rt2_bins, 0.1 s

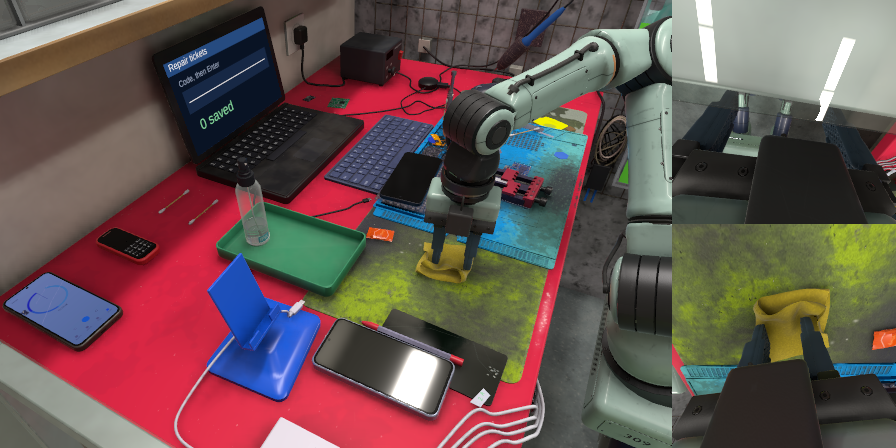R -30 -445 22, 0 0 -100, 18 -98 0, 36. L 361 -41 97, 0 0 -100, 0 -100 0, 94. Camera 509 -347 522, -67 -37 -64, -47 88 -2

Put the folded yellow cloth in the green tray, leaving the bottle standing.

0 128 128 128 128 128 128 158 128 128 128 128 128 128 0
